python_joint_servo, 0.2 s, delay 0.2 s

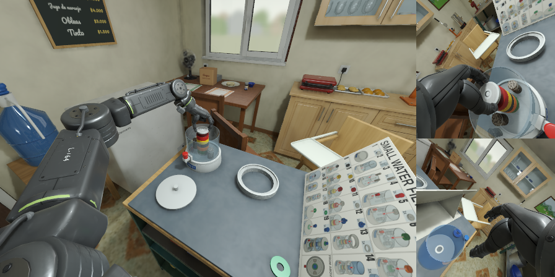R joints 133 104 -96 117 97 -71 1, 411 -430 333, 30 8 -95, 92 24 31, 72, tips 13 -3 105, 20 81 105, 5 82 105, -9 34 56, -18 32 50. L joints 101 55 -101 64 121 -62 -43, 620 353 196, 0 0 -100, -70 71 0, 46, tips 12 -10 104, 20 -68 105, 5 -69 105, -9 -36 47, -18 -35 43. Torso joints 691. Base. Head 30 35. Camera 129 43 558, 71 41 -58, 50 -87 0
right.servo_j([2.324, 1.821, -1.683, 2.042, 1.685, -1.239, 0.023])
right.gripper.move(0.072)
right.move_thumb(0.013, -0.003, 0.105)
right.move_index(0.020, 0.081, 0.105)
right.move_middle(0.005, 0.082, 0.105)
right.move_ring(-0.009, 0.034, 0.056)
right.move_little(-0.018, 0.032, 0.050)
left.servo_j([1.767, 0.963, -1.763, 1.121, 2.108, -1.086, -0.748])
left.gripper.move(0.046)
left.move_thumb(0.012, -0.010, 0.104)
left.move_index(0.020, -0.068, 0.105)
left.move_middle(0.005, -0.069, 0.105)
left.move_ring(-0.009, -0.036, 0.047)
left.move_little(-0.018, -0.035, 0.043)
torso.move(0.691)
base.move(0.000, 0.000, 0.000)
head.move(0.520, 0.618)

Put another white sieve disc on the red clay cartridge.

right.move_thumb(0.012, -0.003, 0.105)
right.move_little(-0.018, 0.033, 0.050)
left.servo_j([1.744, 0.967, -1.761, 1.125, 2.108, -1.066, -0.757])
left.gripper.move(0.031)
left.move_thumb(0.013, -0.029, 0.101)
left.move_index(0.019, -0.059, 0.104)
left.move_middle(0.005, -0.059, 0.103)
head.move(0.519, 0.619)
